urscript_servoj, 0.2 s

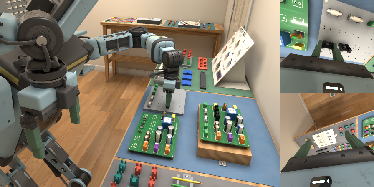R joints 20 135 35 117 137 -85 43, 380 -282 1118, 0 0 -100, 0 100 0, 110. L joints 129 59 -100 108 94 -87 55, 493 312 897, -1 0 -100, -11 99 0, 33. Torso joints 363. Base. Camera 664 -590 1423, -29 83 -47, 94 33 2
servoj([0.3451, 2.3477, 0.6077, 2.0397, 2.3912, -1.4830, 0.7506]) # right
rq_move(0) # right
servoj([2.2597, 1.0269, -1.7424, 1.8793, 1.6437, -1.5182, 0.9568]) # left
rq_move(178) # left
set_torso([0.363])
set_base([0.000, 0.000, 0.0000])

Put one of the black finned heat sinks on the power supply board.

servoj([0.3454, 2.3467, 0.6072, 2.0398, 2.3907, -1.4832, 0.7502]) # right
servoj([2.2895, 1.0136, -1.7145, 1.8775, 1.6762, -1.5630, 0.9700]) # left
rq_move(191) # left
